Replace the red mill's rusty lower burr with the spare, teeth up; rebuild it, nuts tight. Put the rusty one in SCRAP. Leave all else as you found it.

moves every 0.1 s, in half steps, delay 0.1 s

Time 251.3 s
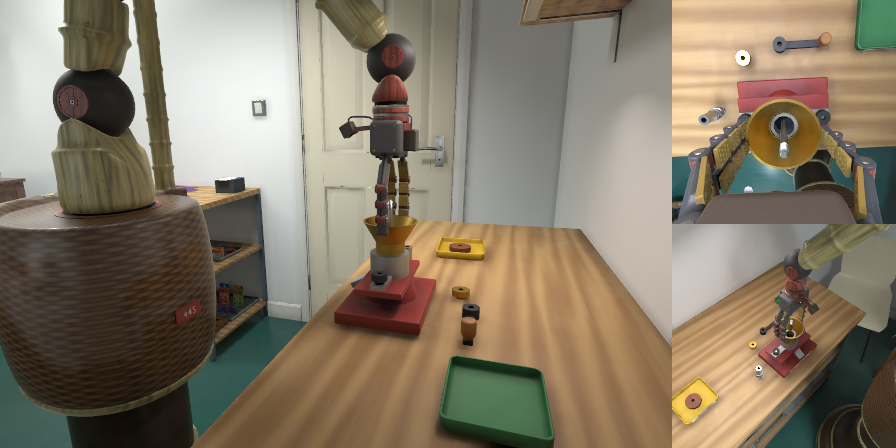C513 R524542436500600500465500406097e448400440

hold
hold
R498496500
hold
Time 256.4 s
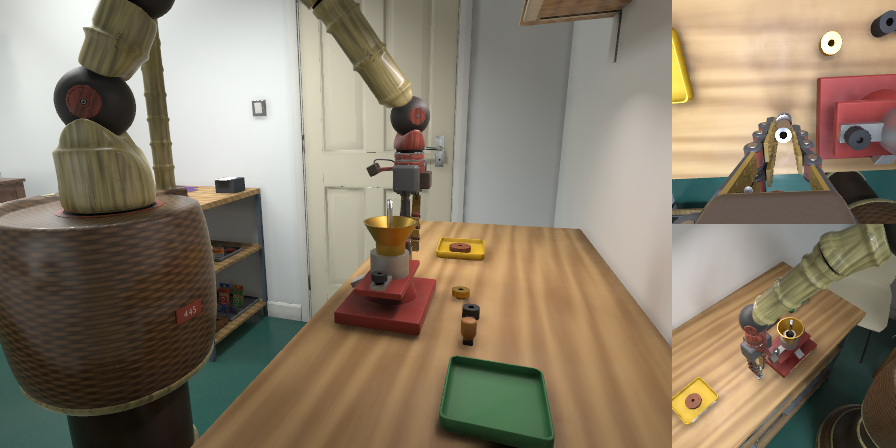C513 R538563476500600500466500406020e465416460

R490392486500500500500
R489372474
R485368462
R479372448
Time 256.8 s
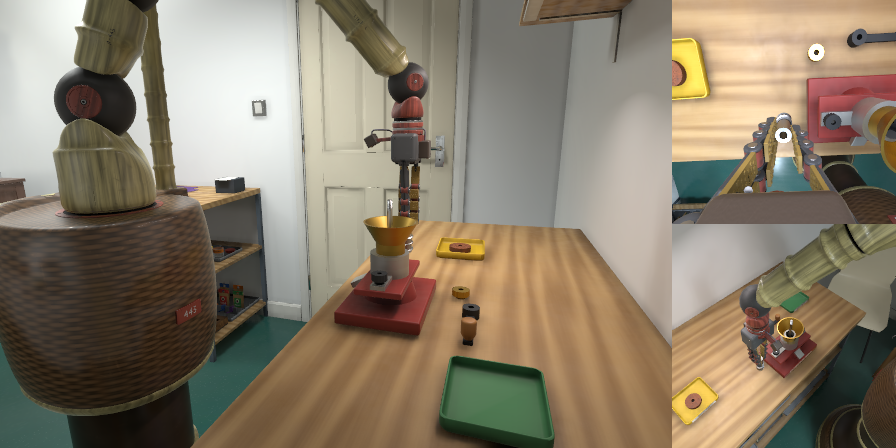C513 R537542472501600500466500406020e454404455

R475376437
R470388421
R466398409
R460416401
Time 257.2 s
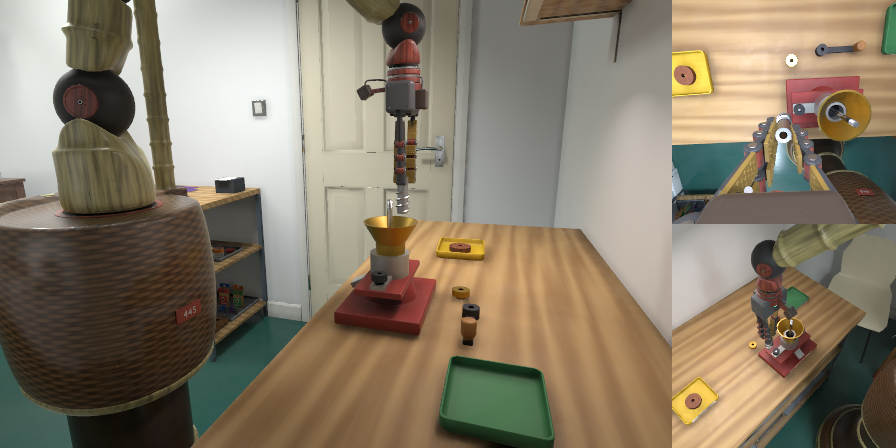C513 R531517456501600500466501406020e440393448

R460434401
R466460415
R473482433
R485502460
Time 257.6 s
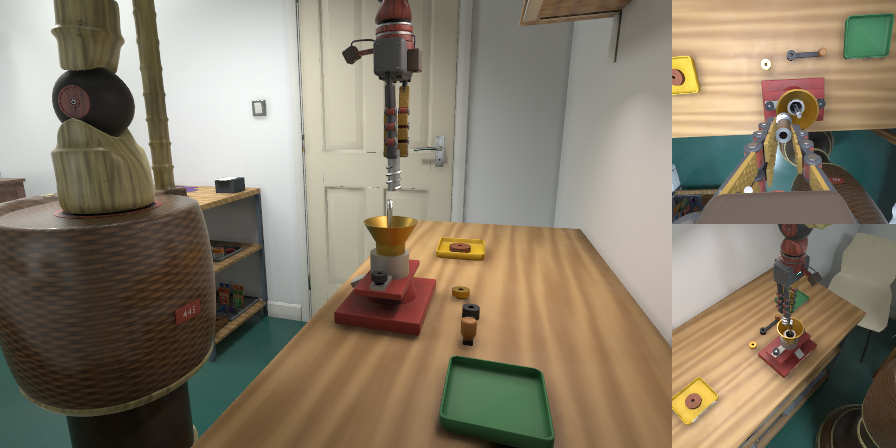C513 R525508440501600501466501406020e431388442

R492510480
R494508494
R496500498
hold
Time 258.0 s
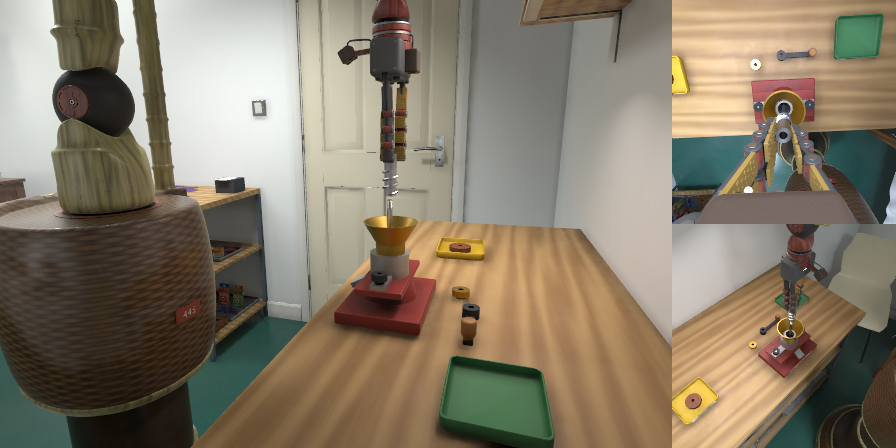C513 R524510437500600500466500406020e432389441

hold
R496496498
hold
hold
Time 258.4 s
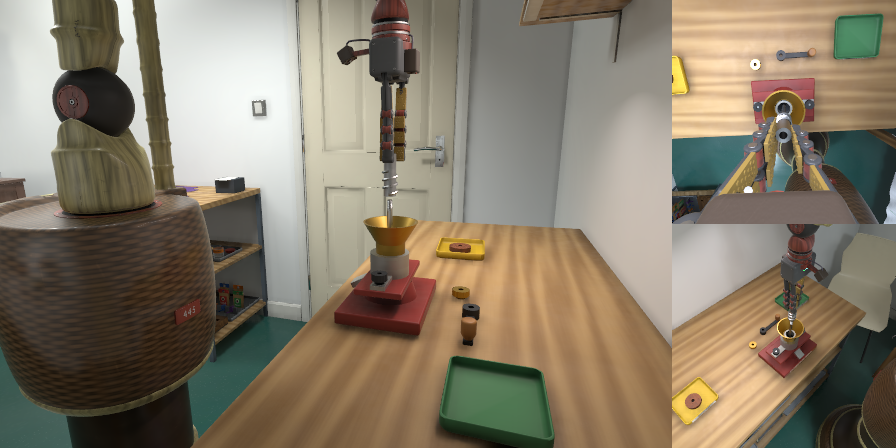C513 R524510437500600500466500406020e432389441

hold
R496496498
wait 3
R498500500
R498504498
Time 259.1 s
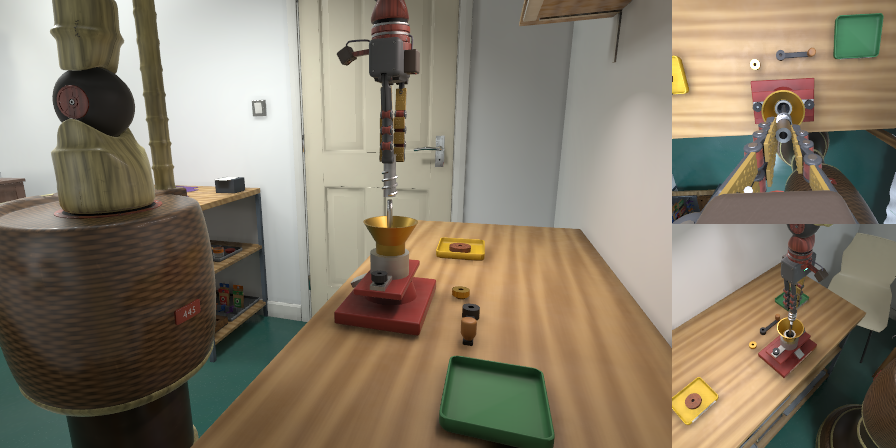C513 R524510436501600500466500406020e432389441

R498508498
R498514498
R496530500
R496548500
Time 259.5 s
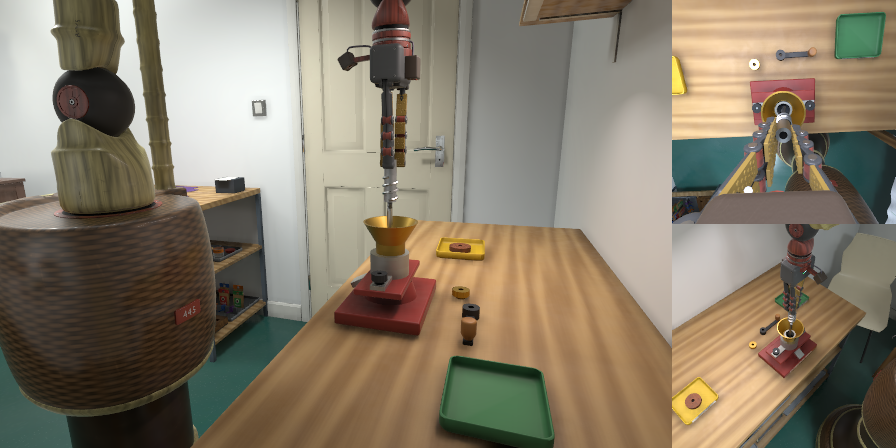C513 R524516436500600500466500406020e434390441

R496568500
R498576498
R498566498
R496550500
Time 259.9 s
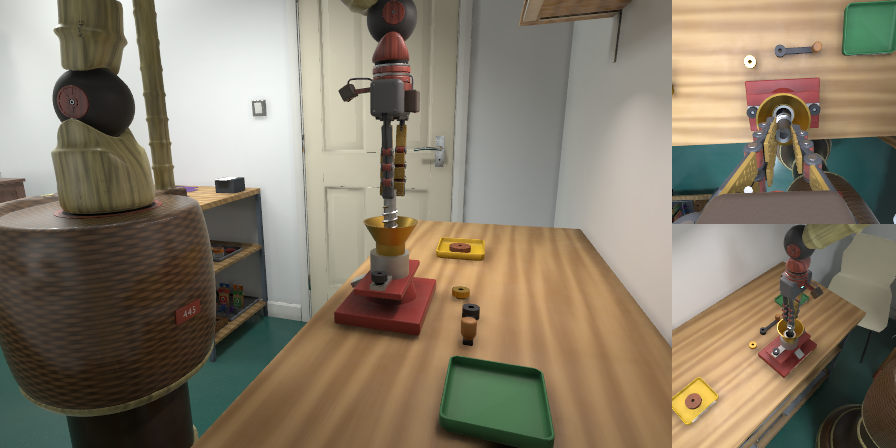C513 R524529436500600500466500406020e441395441

R496536500
R496532500
R498528498
R498522498502500500516
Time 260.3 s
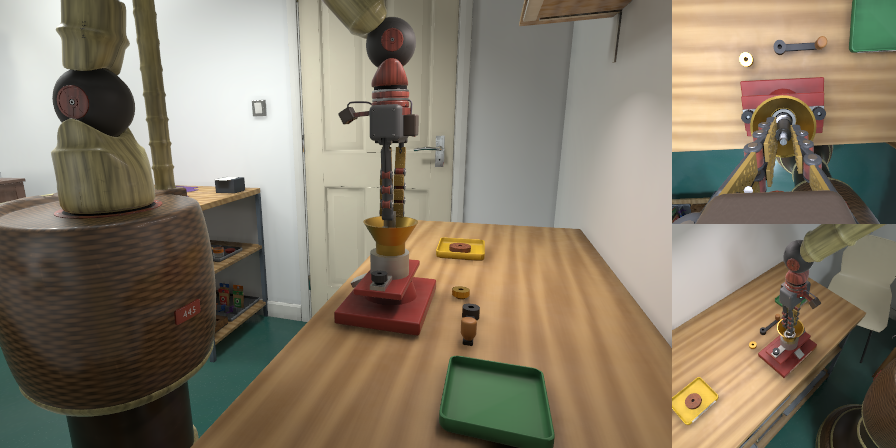C513 R524537436500600500466500406020e445398440

R498510498
hold
hold
hold
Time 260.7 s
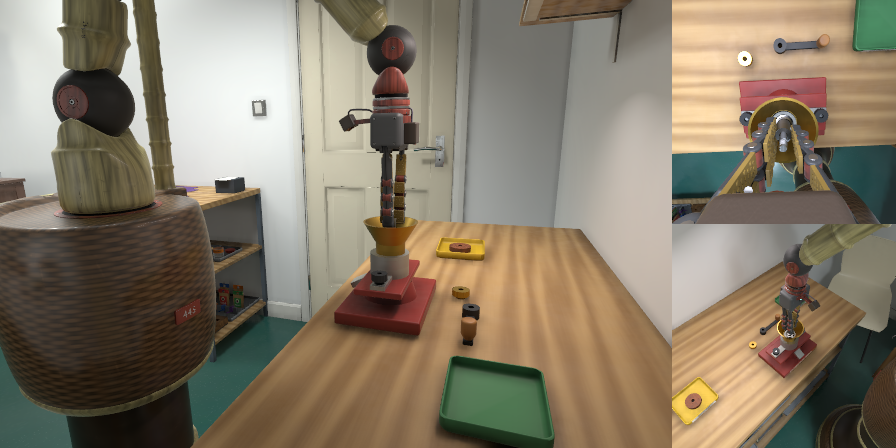C513 R524539436500600501466501406026e446399440

hold
hold
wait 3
R498492500
R498482500
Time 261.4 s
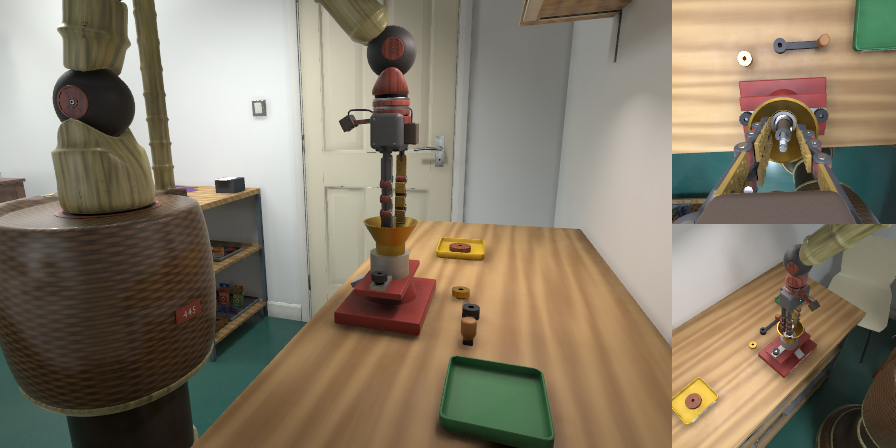C513 R524539436500600501466501406036e446399440

R496454500
R496430500
R498420498
R500434498500498500513
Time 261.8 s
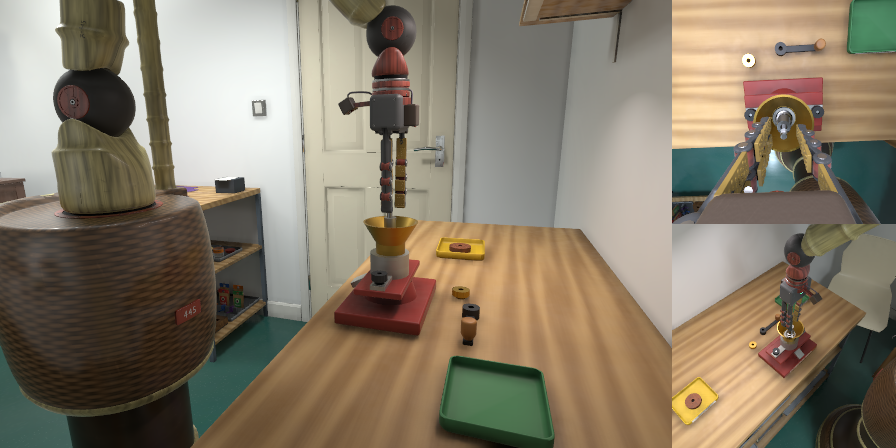C513 R523528436501600500466501406036e440394441

R516456492500486500500
R536480485500470500500
R567510473500446500500
R591534466500426500500
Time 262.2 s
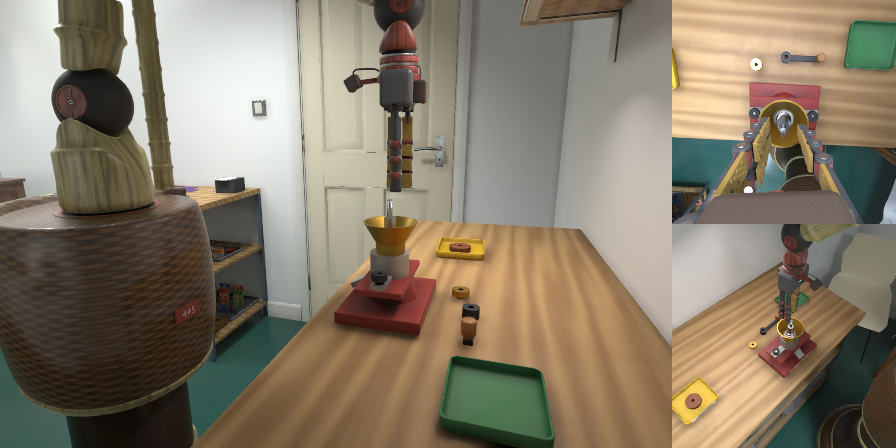C513 R531523434501600501485501401045e443395439

R599560462500412500500
R595578464500408498500
R583596470500406496500
R567606475498404496500
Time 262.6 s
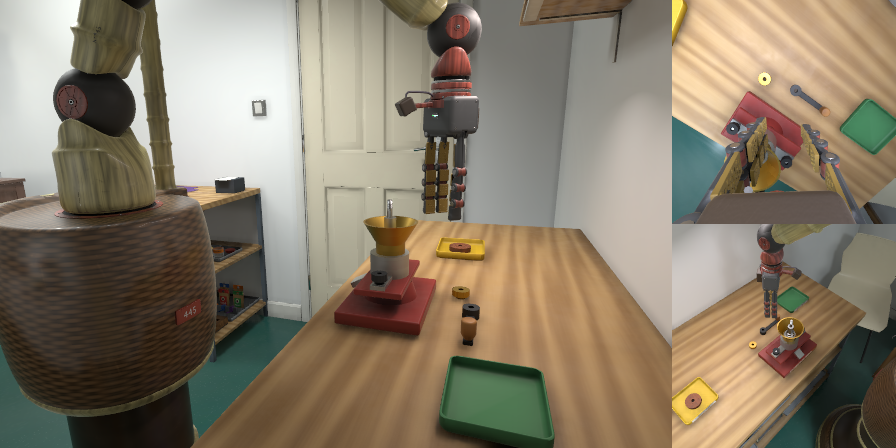C513 R553541426499600501554501416049e464410435

R546614481498408496500
R530612487500416496500
R516594492500430496500
R506570496500448496500
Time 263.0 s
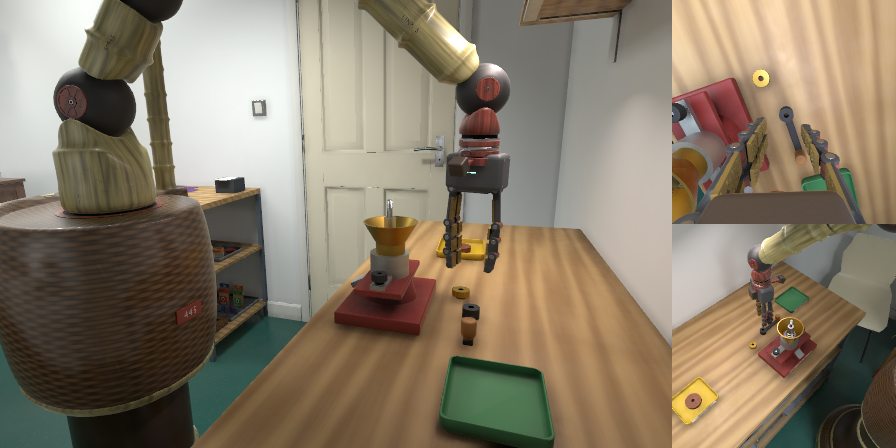C513 R559561424499600501588501452049e476426433

R500540500500468498500
R496518500500484498500
R498502500
hold
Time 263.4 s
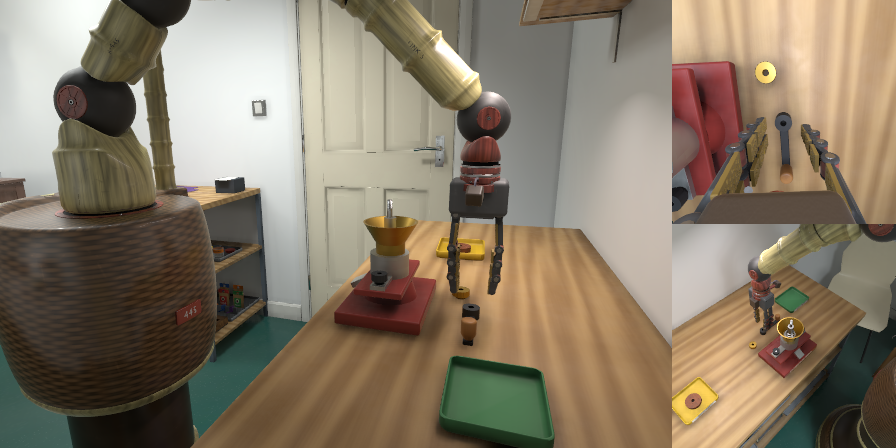C513 R559567424500600500594500466049e478429433

hold
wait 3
R498494500
hold
hold
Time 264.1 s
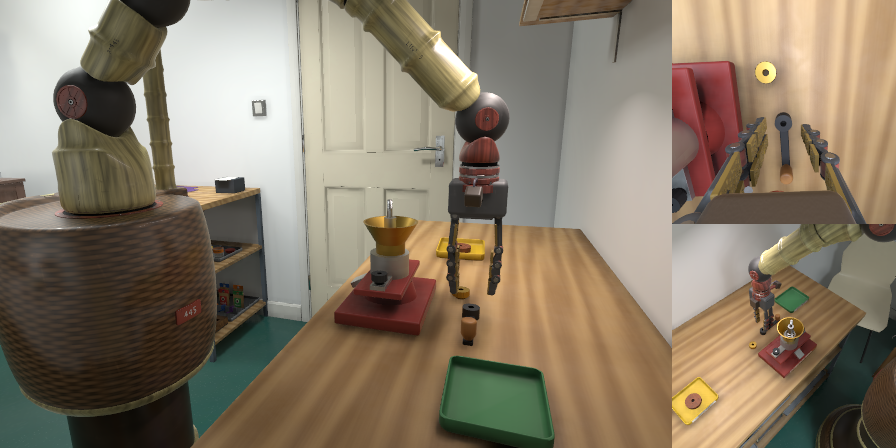C513 R559567424501600500594500466049e478429433

hold
R496510500
R496524500
R496540500
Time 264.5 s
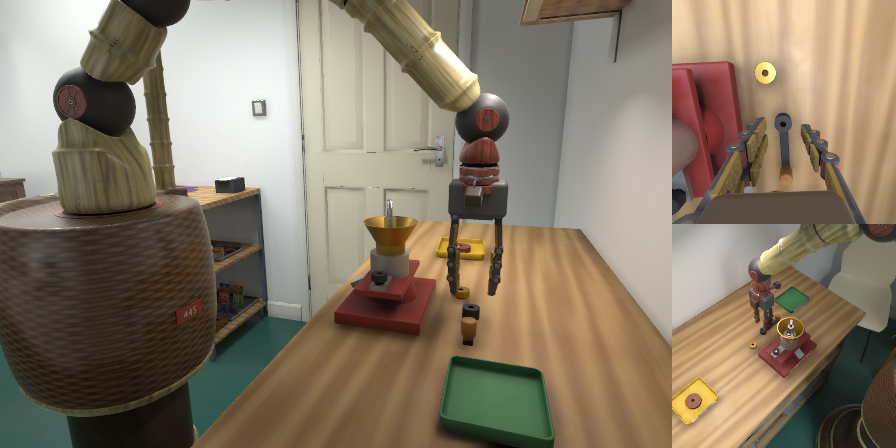C513 R559569424500600500594500466049e479431433

R498542500
R498538500
R496528500500500500471
R496514500
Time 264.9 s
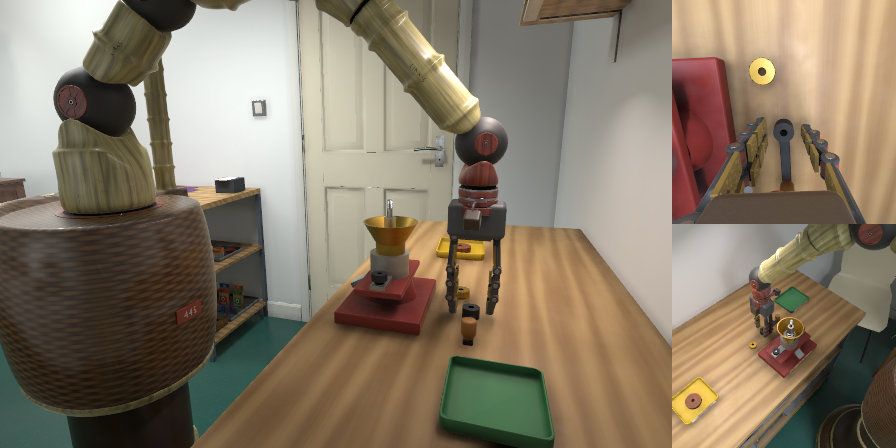C513 R559577424500600500594500466049e482436433

R496506500
hold
hold
hold
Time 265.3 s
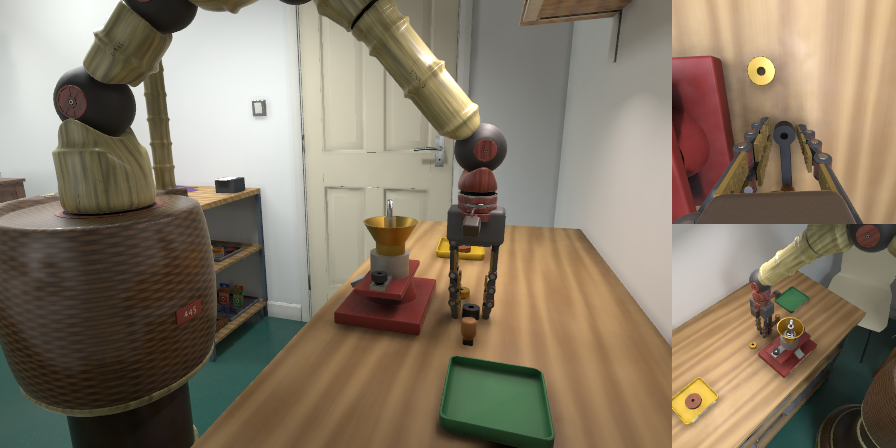C513 R559579424500600500594500466029e482437433

hold
hold
hold
R498480498
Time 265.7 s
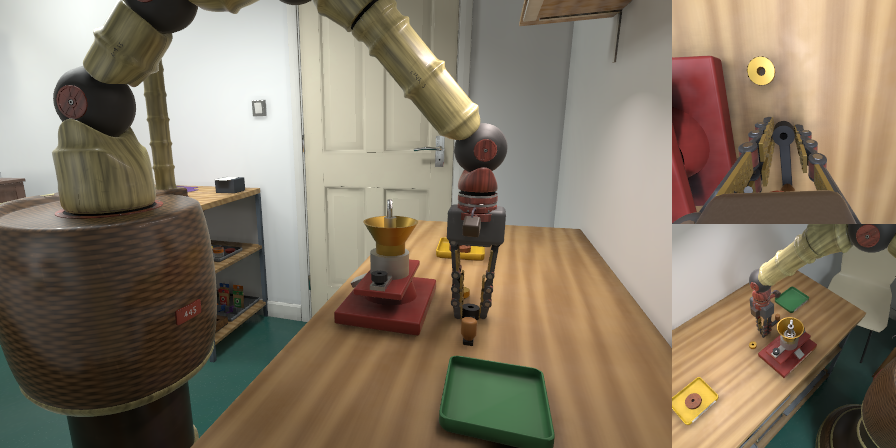C513 R559579424500600500594500466028e482437433

R496458500
R494426500
R490402502
R486380504
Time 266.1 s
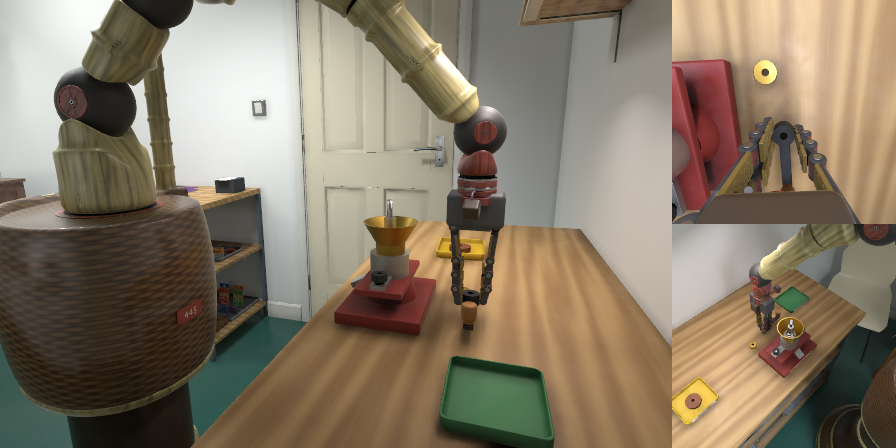C513 R558567424501600500594499466028e478428433

R478372506
R468372509500502502500
R460376513
R446382519500502502500
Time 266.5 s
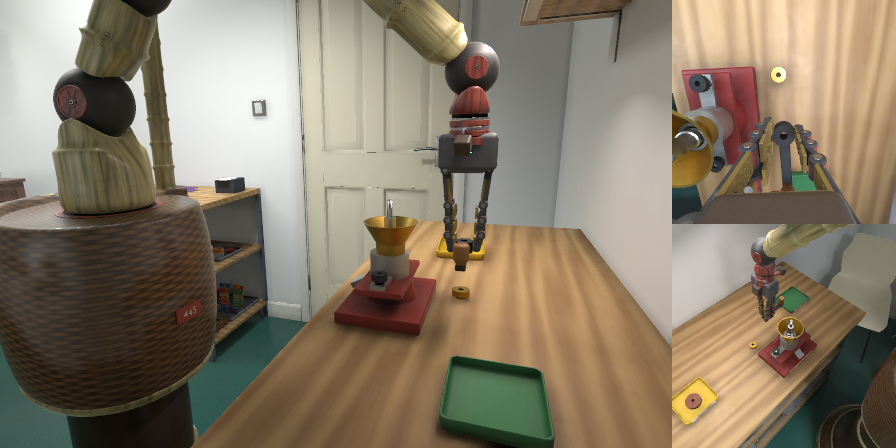C513 R553542426501600500594499465028e466412435

R433388523
R417402526
R407418530
R405446532500502502500
